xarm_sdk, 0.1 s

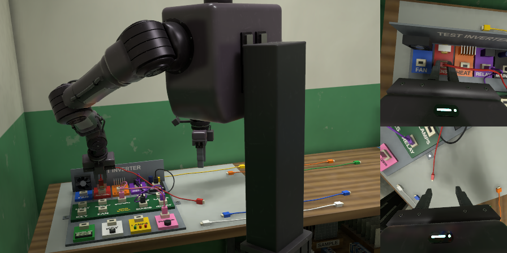R 323 -218 983, 1 0 -100, 56 -83 1, 60. L 635 -2 911, 39 -27 -88, -58 -82 0, 17. Base. Camera -612 840 1442, 66 -71 -23, -74 -67 -5
right.set_servo_cartesian([323.3, -218.2, 982.9, 179.7, -0.3, 34.0])
right.set_gripper_position(462)
left.set_servo_cartesian([634.9, -2.1, 910.8, -179.8, -28.1, -35.5])
left.set_gripper_position(129)
base.move(0.0, 0.0, 0.0)

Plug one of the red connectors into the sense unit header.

right.set_servo_cartesian([313.0, -209.3, 961.5, 179.8, -0.2, 30.4])
right.set_gripper_position(230)
left.set_servo_cartesian([635.1, -2.1, 902.9, -180.1, -28.2, -35.4])
left.set_gripper_position(0)
